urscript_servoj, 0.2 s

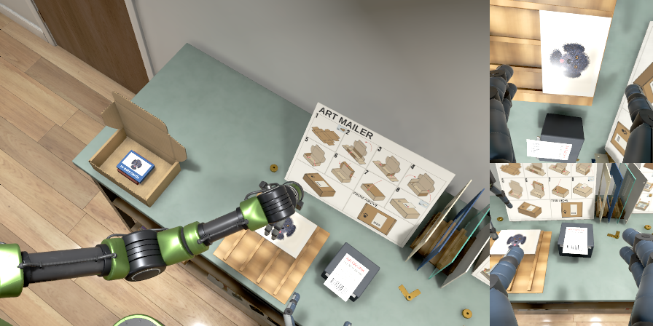R joints 50 -5 135 76 -106 50, 471 -376 1042, 91 0 -41, 4 -100 8, 116, tips 0 -67 145, 12 66 146, -12 66 146. L joints -36 47 59 -24 -74 -144, 672 -155 936, 0 0 -100, 100 1 0, 126, tips 0 75 145, 12 -74 146, -12 -74 146. Torso joints 583. Base. Camera 227 -335 2207, 36 26 -90, 58 -81 0
servoj([0.8758, -0.0824, 2.3549, 1.3187, -1.8547, 0.8676]) # right
rq_move(20) # right
set_thumb([0.000, -0.067, 0.145]) # right
set_index([0.012, 0.066, 0.146]) # right
set_middle([-0.012, 0.066, 0.146]) # right
servoj([-0.6275, 0.8261, 1.0363, -0.4110, -1.2890, -2.5086]) # left
rq_move(0) # left
set_thumb([0.000, 0.075, 0.145]) # left
set_index([0.012, -0.074, 0.146]) # left
set_middle([-0.012, -0.074, 0.146]) # left
set_torso([0.583])
set_base([0.000, 0.000, 0.0000])

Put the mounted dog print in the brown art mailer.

rq_move(21) # right
set_index([0.012, 0.066, 0.147]) # right
servoj([-0.6270, 0.8101, 0.9352, -0.4270, -1.1821, -2.4579]) # left
set_index([0.012, -0.074, 0.147]) # left
set_middle([-0.012, -0.073, 0.146]) # left
set_base([0.000, 0.000, -0.0001])
